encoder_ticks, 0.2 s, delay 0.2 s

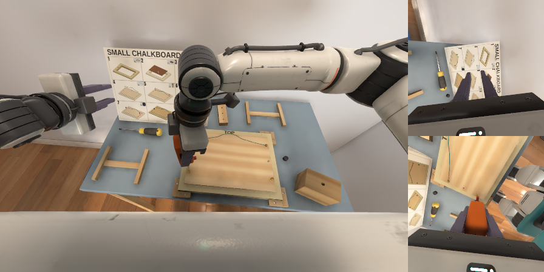R joints 86 13 -88 109 88 -81 -7, 333 59 175, -4 19 -98, -98 -22 0, 42. L joints 23 74 -31 141 24 -66 -25, 502 296 251, 85 0 -52, 52 -1 85, 30. Torso joints 393. Base. Head 0 57. Camera 141 0 569, 55 0 -84, 0 -100 0
3029,2197,1047,3293,3049,1128,1971,42,2310,2894,1692,3648,2319,1297,1766,30,393,0,0,2048,2049,2695

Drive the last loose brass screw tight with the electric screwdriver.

3030,2315,1067,3386,3076,1109,1923,32,2309,2894,1692,3649,2318,1297,1767,30,394,0,0,2048,2050,2695
